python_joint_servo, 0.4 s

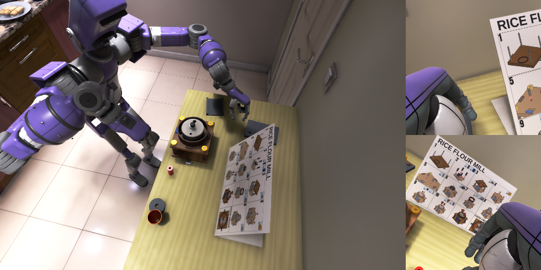R joints 138 67 -80 122 87 -85 47, 458 -215 1162, 1 0 -100, 98 18 1, 14, tips 15 33 125, 21 61 125, 4 61 125, -13 61 122. L joints 109 47 -81 94 52 -58 82, 659 160 1013, 20 -39 -90, -94 -33 -7, 15, tips 15 -26 124, 15 -68 125, 6 -44 74, -10 -40 66. Torso joints 423. Base. Camera 816 -452 1786, -27 48 -83, 86 50 1
right.servo_j([2.417, 1.167, -1.392, 2.137, 1.510, -1.482, 0.819])
right.gripper.move(0.014)
right.move_thumb(0.015, 0.033, 0.125)
right.move_index(0.021, 0.061, 0.125)
right.move_middle(0.004, 0.061, 0.125)
right.move_ring(-0.013, 0.061, 0.122)
left.servo_j([1.899, 0.824, -1.409, 1.646, 0.915, -1.005, 1.433])
left.gripper.move(0.015)
left.move_thumb(0.015, -0.026, 0.124)
left.move_index(0.015, -0.068, 0.125)
left.move_middle(0.006, -0.044, 0.074)
left.move_ring(-0.010, -0.040, 0.066)
torso.move(0.423)
base.move(0.000, 0.000, 0.000)

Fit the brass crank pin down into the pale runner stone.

right.servo_j([2.416, 1.167, -1.393, 2.137, 1.509, -1.481, 0.819])
left.servo_j([1.821, 0.772, -1.386, 1.294, 0.968, -0.763, 1.443])
left.move_index(0.015, -0.067, 0.125)
left.move_ring(-0.010, -0.040, 0.065)
